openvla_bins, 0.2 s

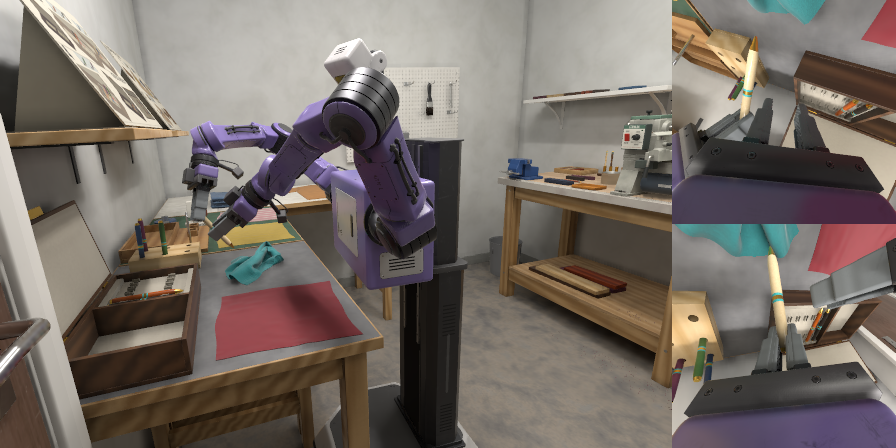R -349 -21 926, -5 98 -19, 59 -13 -79, 12. L -285 14 882, -75 59 31, 4 51 -86, 32. Base. Camera 376, -5 -97 -26

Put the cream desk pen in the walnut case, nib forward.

131 130 123 129 127 123 17 135 122 137 134 129 143 99 128 128 128
